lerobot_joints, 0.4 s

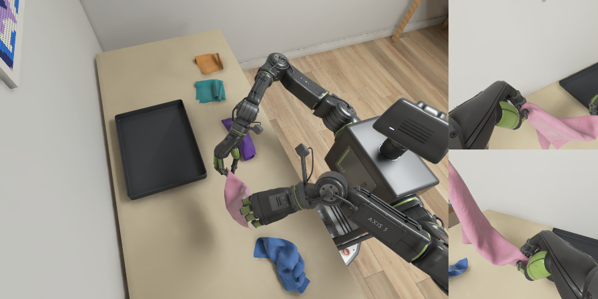R joints 113 61 -99 111 92 -46 58, 507 -153 965, 1 54 -84, 99 10 8, 5, tips 15 38 123, 21 59 125, 4 59 125, -13 59 122, -28 61 109. L joints 148 27 -116 96 98 -55 75, 519 39 1136, 26 -27 -93, -96 -1 -26, 0, tips 15 -43 122, 21 -56 125, 4 -55 124, -12 -52 121, -28 -53 110. Torso joints 257. Base. Camera 669 256 1835, -17 -49 -85, -95 32 0
{"right_j1.pos": 112.8, "right_j2.pos": 61.4, "right_j3.pos": -99.5, "right_j4.pos": 111.0, "right_j5.pos": 92.3, "right_j6.pos": -45.8, "right_j7.pos": 58.1, "right_grip.pos": 6, "right_thumb_x.pos": 15.4, "right_thumb_y.pos": 38.4, "right_thumb_z.pos": 123.0, "right_index_x.pos": 21.1, "right_index_y.pos": 58.6, "right_index_z.pos": 124.6, "right_middle_x.pos": 4.0, "right_middle_y.pos": 59.1, "right_middle_z.pos": 124.6, "right_ring_x.pos": -12.5, "right_ring_y.pos": 59.1, "right_ring_z.pos": 121.7, "right_little_x.pos": -27.5, "right_little_y.pos": 60.8, "right_little_z.pos": 109.3, "left_j1.pos": 148.2, "left_j2.pos": 26.6, "left_j3.pos": -115.8, "left_j4.pos": 95.6, "left_j5.pos": 97.6, "left_j6.pos": -55.0, "left_j7.pos": 74.9, "left_grip.pos": 0, "left_thumb_x.pos": 14.7, "left_thumb_y.pos": -43.0, "left_thumb_z.pos": 122.1, "left_index_x.pos": 20.7, "left_index_y.pos": -56.3, "left_index_z.pos": 125.2, "left_middle_x.pos": 3.9, "left_middle_y.pos": -54.6, "left_middle_z.pos": 123.8, "left_ring_x.pos": -12.5, "left_ring_y.pos": -51.9, "left_ring_z.pos": 121.5, "left_little_x.pos": -28.0, "left_little_y.pos": -53.4, "left_little_z.pos": 109.5, "t1.pos": 257.5, "forward.pos": 0.0, "left.pos": 0.0, "turn_left.pos": 0.0}

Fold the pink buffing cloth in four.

{"right_j1.pos": 112.6, "right_j2.pos": 62.1, "right_j3.pos": -99.4, "right_j4.pos": 111.1, "right_j5.pos": 92.7, "right_j6.pos": -45.7, "right_j7.pos": 57.7, "right_grip.pos": 28, "right_thumb_x.pos": 15.0, "right_thumb_y.pos": 26.6, "right_thumb_z.pos": 124.1, "right_index_x.pos": 21.0, "right_index_y.pos": 66.5, "right_index_z.pos": 124.9, "right_middle_x.pos": 4.0, "right_middle_y.pos": 67.1, "right_middle_z.pos": 124.9, "right_ring_x.pos": -12.6, "right_ring_y.pos": 67.4, "right_ring_z.pos": 121.7, "right_little_x.pos": -27.5, "right_little_y.pos": 69.8, "right_little_z.pos": 109.3, "left_j1.pos": 148.2, "left_j2.pos": 26.6, "left_j3.pos": -115.7, "left_j4.pos": 95.4, "left_j5.pos": 97.7, "left_j6.pos": -55.1, "left_j7.pos": 74.8, "left_grip.pos": 0, "left_thumb_x.pos": 17.1, "left_thumb_y.pos": -53.0, "left_thumb_z.pos": 118.1, "left_index_x.pos": 20.2, "left_index_y.pos": -47.6, "left_index_z.pos": 122.1, "left_middle_x.pos": 4.0, "left_middle_y.pos": -52.7, "left_middle_z.pos": 123.1, "left_ring_x.pos": -12.5, "left_ring_y.pos": -52.3, "left_ring_z.pos": 121.5, "left_little_x.pos": -28.0, "left_little_y.pos": -53.3, "left_little_z.pos": 109.5, "t1.pos": 257.5, "forward.pos": 0.0, "left.pos": -0.2, "turn_left.pos": 0.0}
